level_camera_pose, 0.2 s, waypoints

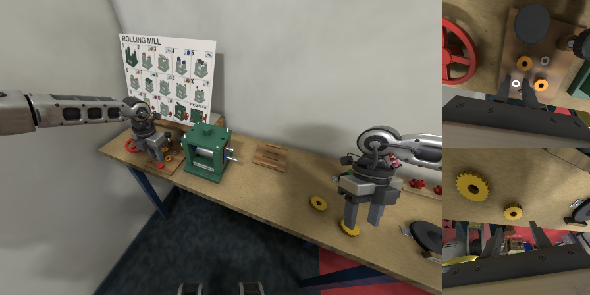R 355 394 138, 6 87 -50, 99 0 12, 55. L -251 429 391, 0 100 0, 92 0 -40, 24. Base. Camera 1291, 0 70 72, 100 0 0
R589598284506587450599500512055 L437607348500600500592500460024 B500500500

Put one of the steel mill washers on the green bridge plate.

L437608348500600500592500461012
